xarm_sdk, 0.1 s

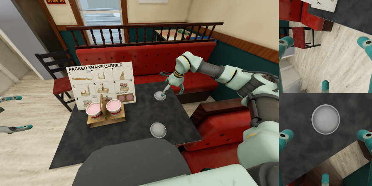R 543 -307 121, 22 1 -97, 47 -87 10, 131, tips 0 -74 146, 63 37 147, -64 37 147. L 389 460 231, 64 -1 -77, -53 -72 -44, 132, tips 0 74 146, 64 -37 147, -64 -37 147. Base. Camera 104 -13 565, 70 -12 -71, -17 -99 0
right.set_servo_cartesian([543.0, -306.9, 120.8, 174.1, -11.5, 29.7])
right.set_gripper_position(786)
right.move_thumb(0.0, -74.3, 146.4)
right.move_index(63.4, 36.6, 146.8)
right.move_middle(-63.8, 36.7, 146.8)
left.set_servo_cartesian([389.4, 460.3, 230.8, -150.0, -27.8, -51.6])
left.set_gripper_position(791)
left.move_thumb(0.0, 74.3, 146.3)
left.move_index(64.1, -37.1, 146.7)
left.move_middle(-64.1, -37.2, 147.0)
base.move(0.0, 0.0, 0.0)

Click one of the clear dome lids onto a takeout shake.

right.set_servo_cartesian([582.6, -281.5, 84.5, 178.1, -4.1, 21.6])
right.set_gripper_position(788)
right.move_thumb(0.0, -74.2, 146.4)
right.move_index(63.7, 36.8, 146.7)
right.move_middle(-64.2, 36.8, 146.8)
left.set_servo_cartesian([389.3, 461.9, 230.3, -149.9, -27.4, -51.4])
left.set_gripper_position(792)
left.move_thumb(0.0, 74.2, 146.4)
left.move_index(63.6, -36.6, 146.7)
left.move_middle(-64.5, -37.3, 147.0)
base.move(0.1, -0.2, 0.0)
